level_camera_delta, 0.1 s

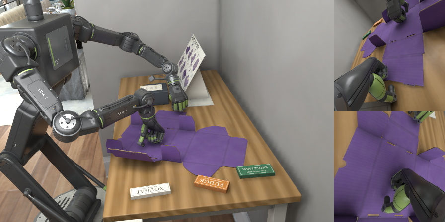R -125 702 1074, -28 88 -38, 55 47 69, 8, tips 16 18 107, 20 42 63, 6 40 69, -10 40 66, -21 39 60. L 4 705 1365, 1 100 -1, -30 1 95, 9, tips 16 -18 107, 21 -42 63, 6 -43 74, -10 -40 66, -22 -39 60. Base. Camera 701, -3 45 89, 100 6 0

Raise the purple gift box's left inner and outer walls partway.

R495512498498500504501t500500500i500500500m500504505r500500500l501500499 L498504496500500500501t500501500i500500501m500500500r500500500l500500500 B500500500
